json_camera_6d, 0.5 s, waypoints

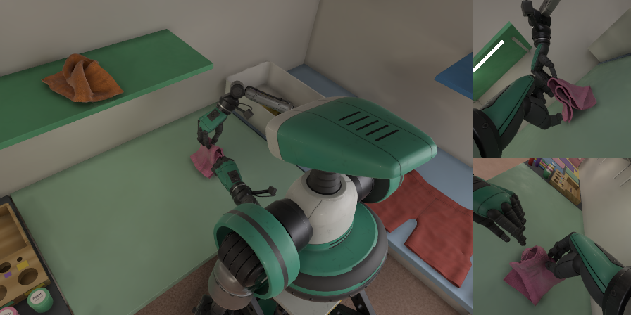R -93 -49 1278, -8 69 71, -84 34 -43, 1, tips 16 40 123, 22 58 126, 4 56 125, -13 50 122, -27 52 109. L -56 44 1243, -48 -1 88, 21 97 12, 26, tips 15 -18 124, 15 -75 125, 6 -44 74, -10 -40 66, -22 -39 59. Base. Camera 1015, 9 -68 -72
{"right": {"position": [-0.093, -0.049, 1.278], "rotation": [0.539, 0.635, -0.554, -0.838, 0.338, -0.428], "gripper": 0.001, "thumb": [0.016, 0.040, 0.123], "index": [0.022, 0.058, 0.126], "middle": [0.004, 0.056, 0.125], "ring": [-0.013, 0.050, 0.122], "little": [-0.027, 0.052, 0.109]}, "left": {"position": [-0.056, 0.044, 1.243], "rotation": [0.853, -0.239, 0.464, 0.207, 0.971, 0.121], "gripper": 0.026, "thumb": [0.015, -0.018, 0.124], "index": [0.015, -0.075, 0.125], "middle": [0.006, -0.044, 0.074], "ring": [-0.010, -0.040, 0.066], "little": [-0.022, -0.039, 0.059]}, "base": [0.000, 0.000, 0.000]}

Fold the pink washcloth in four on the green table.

{"right": {"position": [-0.094, -0.051, 1.276], "rotation": [0.539, 0.635, -0.554, -0.838, 0.338, -0.428], "gripper": 0.000, "thumb": [0.017, 0.059, 0.116], "index": [0.020, 0.045, 0.122], "middle": [0.004, 0.050, 0.122], "ring": [-0.013, 0.050, 0.122], "little": [-0.027, 0.052, 0.109]}, "left": {"position": [-0.068, 0.059, 1.239], "rotation": [0.735, -0.571, 0.365, 0.497, 0.821, 0.282], "gripper": 0.025, "thumb": [0.014, -0.019, 0.124], "index": [0.015, -0.074, 0.125], "middle": [0.006, -0.044, 0.074], "ring": [-0.010, -0.040, 0.066], "little": [-0.022, -0.039, 0.059]}, "base": [0.000, 0.000, 0.000]}
